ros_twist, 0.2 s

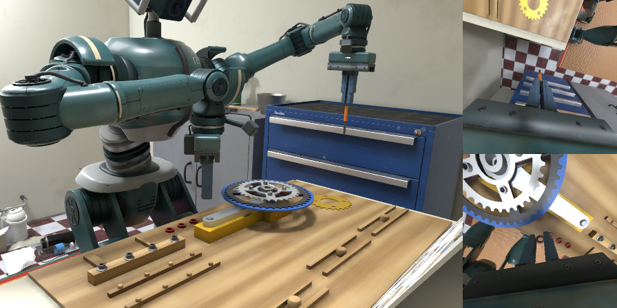R 348 -116 66, 1 1 -100, 70 -71 0, 16. L 408 346 233, 0 0 -100, -100 -3 0, 4. Base. Camera 875 -647 321, -64 73 -23, 75 67 4

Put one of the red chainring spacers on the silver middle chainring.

right_twist: {linear: {x: 0.019, y: 0.068, z: 0.089}, angular: {x: -0.03, y: 0.03, z: 0.50}}
right_gripper: {position: 0.000}
left_twist: {linear: {x: 0.000, y: 0.000, z: 0.000}, angular: {x: 0.00, y: 0.00, z: 0.00}}
left_gripper: {position: 0.000}
cmd_vel: {linear: {x: 0.000, y: 0.000}, angular: {z: 0.00}}
